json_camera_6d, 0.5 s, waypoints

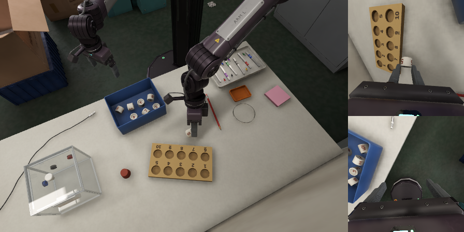R -286 -196 823, 3 43 90, -87 -43 23, 110. L 75 52 731, 6 77 63, 8 -64 77, 29. Camera 745, -3 -43 -90
{"right": {"position": [-0.286, -0.196, 0.823], "rotation": [-0.492, 0.793, -0.360, -0.870, -0.434, 0.232], "gripper": 0.110}, "left": {"position": [0.075, 0.052, 0.731], "rotation": [-0.995, -0.009, 0.101, 0.084, -0.636, 0.767], "gripper": 0.029}}

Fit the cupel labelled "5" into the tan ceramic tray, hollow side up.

{"right": {"position": [-0.286, -0.196, 0.823], "rotation": [-0.492, 0.793, -0.360, -0.870, -0.434, 0.233], "gripper": 0.110}, "left": {"position": [0.092, 0.106, 0.696], "rotation": [-0.778, -0.119, 0.617, 0.579, -0.519, 0.629], "gripper": 0.020}}
